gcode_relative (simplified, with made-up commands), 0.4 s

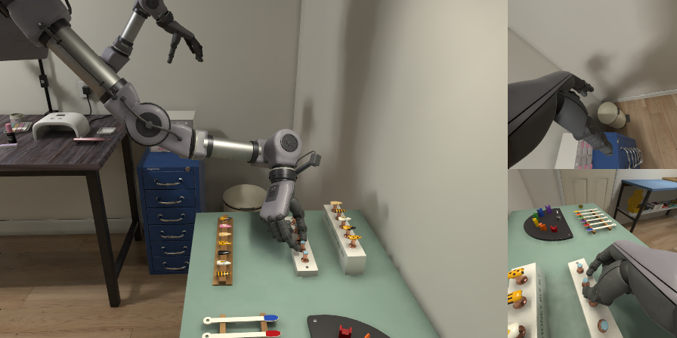R 471 -598 837, 27 -42 -86, -92 -38 -10, 11, tips 15 28 124, 22 64 126, 5 43 73, -11 40 65, -27 37 59. L 523 215 1116, 0 0 -100, -100 0 0, 96, tips 15 12 123, 26 -105 124, 5 -106 125, -16 -106 122, -40 -102 103. Base. Camera 36 -1140 1331, 46 78 -42, 87 -50 2

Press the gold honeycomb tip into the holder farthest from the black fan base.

T1 G91 G1 X-21.8 Y11.2 Z32.4 A0.0 B0.0 C0.0 S10.9
T1 M100 (thumb) 0.1 0.2 1.0
T1 M100 (middle) 0.0 -0.1 1.3
T1 M100 (ring) 0.2 0.3 1.3
